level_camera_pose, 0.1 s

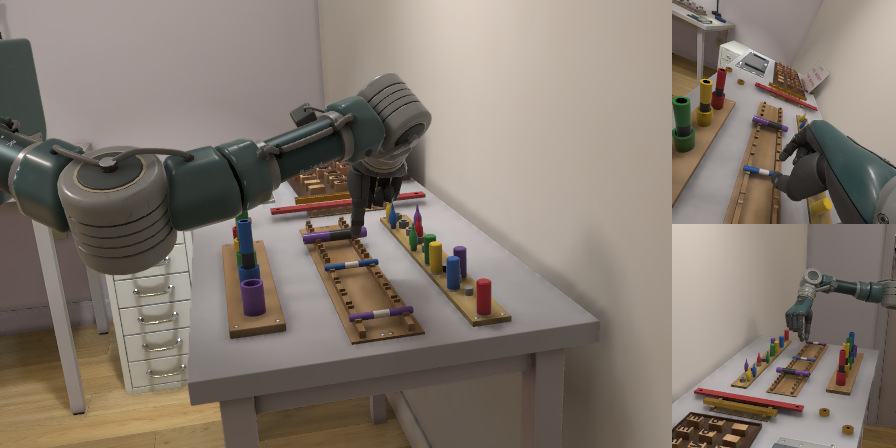R 10 287 925, -20 97 17, 7 -16 99, 8, tips 15 31 124, 15 63 126, 6 43 74, -10 40 66, -22 39 59. Base. Camera 1177, -2 30 95, 100 7 0
R503572481480597517507484599008t500500500i500500500m500500500r500500500l500500500 B500500500

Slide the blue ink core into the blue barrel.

R505573483495599512498488599008t499499500r500500499
